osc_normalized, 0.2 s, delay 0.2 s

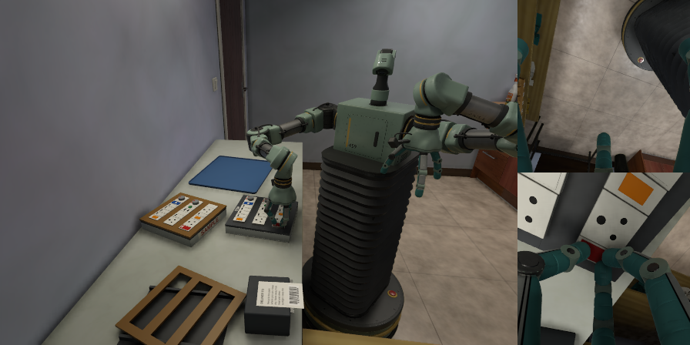R 522 -59 63, 2 0 -100, -52 85 -1, 10, tips 0 -24 146, 7 3 146, -7 3 146. L 353 280 295, 0 0 -100, 0 -100 0, 142, tips 0 82 147, 71 -41 147, -71 -41 147. Base. Camera 1161 496 658, -62 -65 -43, -72 69 -1

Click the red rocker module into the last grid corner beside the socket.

[0.064, -0.069, 0.174, 0.004, 0.003, -0.033, 0.81, 0.000, -0.018, 0.001, 0.021, 0.006, -0.008, -0.006, 0.002, -0.006, 0.012, 0.000, -0.004, -0.001, 0.004, 0.000, -1.00, 0.000, 0.000, 0.000, 0.000, 0.000, 0.000, 0.000, 0.000, 0.000, 0.000, 0.000, 0.000]
